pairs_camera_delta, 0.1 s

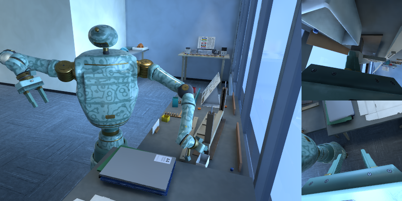R -535 10 989, 44 88 17, -33 33 -88, 56. L 314 278 1180, 69 37 63, -56 -29 78, 0. Base. Camera 744, 2 -94 -35

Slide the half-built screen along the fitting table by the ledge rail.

R: position x=+1 y=-2 z=+2 rotation rx=-0.2 ry=+0.0 rz=+0.1 | L: position x=+10 y=-4 z=+15 rotation rx=+1.1 ry=-0.9 rz=-1.0 grip=+1 | base forward=+0 left=+0 turn_left=+0.0
